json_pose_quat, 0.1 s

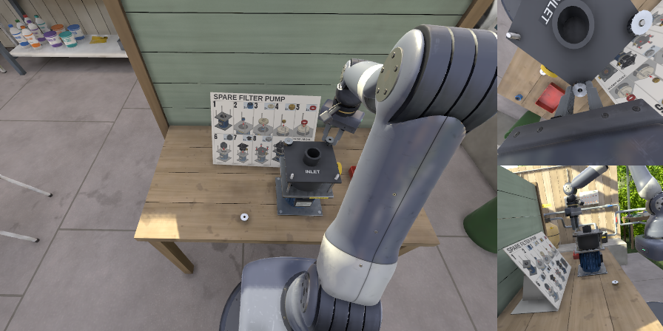R 519 -86 263, 0 1 -100, 52 85 1, 25. Base. Camera 14 156 800, 59 2 -81, 4 -100 0
{"arm": {"position": [0.519, -0.086, 0.263], "rotation": [0.003, -0.271, -0.962, -0.006], "gripper": 0.025}, "base": [0.000, 0.000, 0.000]}

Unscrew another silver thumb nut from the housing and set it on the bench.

{"arm": {"position": [0.518, -0.086, 0.262], "rotation": [0.005, -0.230, -0.973, -0.005], "gripper": 0.000}}
